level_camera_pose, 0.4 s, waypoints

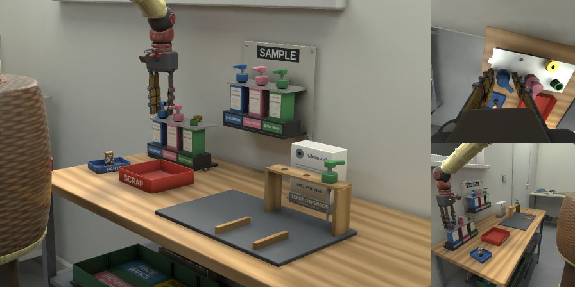R -165 355 1947, 0 100 0, 83 0 -56, 45. Base. Camera 517, 0 23 97, 100 -1 0
R459589737500600500583500444045 B500500500

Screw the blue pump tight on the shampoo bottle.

R459589737500600500583500444025
